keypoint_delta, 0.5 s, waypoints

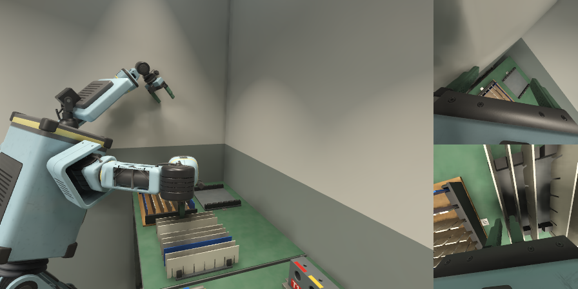R -135 513 982, 0 100 0, 35 0 -94, 18. L -299 41 1484, 51 77 38, 79 -25 -56, 110. Base. Camera 580, 1 20 98, 100 -3 0

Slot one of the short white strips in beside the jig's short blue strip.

R500512500501500501501500501 L500500500
